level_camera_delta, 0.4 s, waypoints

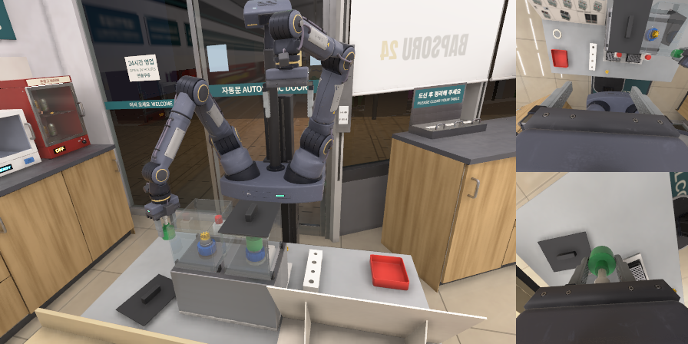R -367 554 882, -1 100 0, 59 0 81, 47. L 77 150 821, 0 100 0, -96 0 26, 110. Base. Camera 1460, -3 37 93, 100 7 0

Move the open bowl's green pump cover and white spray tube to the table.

R479597516500513500485 L500500500 B500500500
